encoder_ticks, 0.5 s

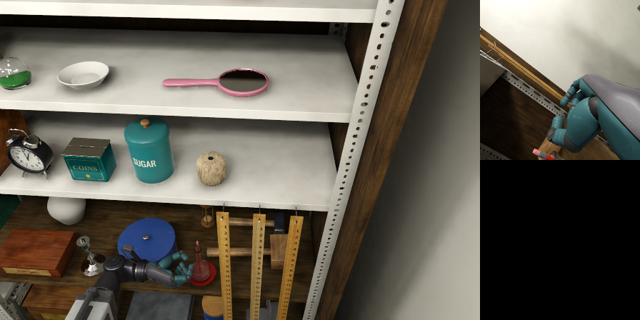R joints 47 81 9 88 89 10, 243 -533 190, -14 -99 4, -99 14 0, 6, tips 17 30 104, 18 66 105, 6 36 87, -8 32 77, -18 33 69. Torso joints 711. Camera -321 -241 1129, 57 -49 -66, -65 -76 0
2578,2974,9,3049,3057,2159,6,17,30,104,18,66,105,6,36,87,-8,32,77,-18,33,69,711

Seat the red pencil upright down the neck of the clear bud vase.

2580,2993,8,3058,3152,2136,6,17,30,104,17,66,105,6,36,86,-8,31,78,-18,33,70,711
